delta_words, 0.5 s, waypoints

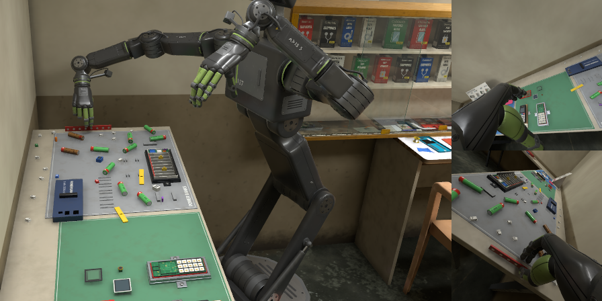R -474 808 1889, 0 100 0, 27 0 -96, 14, tips 15 32 124, 24 61 126, 7 61 125, -10 40 66, -21 39 59. L 4 429 1216, 0 100 0, 83 0 56, 96, tips 15 12 123, 21 -106 124, 4 -106 125, -13 -107 122, -28 -104 102. Base. Camera 840, 3 43 90, 100 -7 0

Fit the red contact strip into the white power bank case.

R down 12 away 1 tipaway 0 close 10t500505500i500494500m500495500r500500500l500500500 L right 0 tipaway 0 B500500500
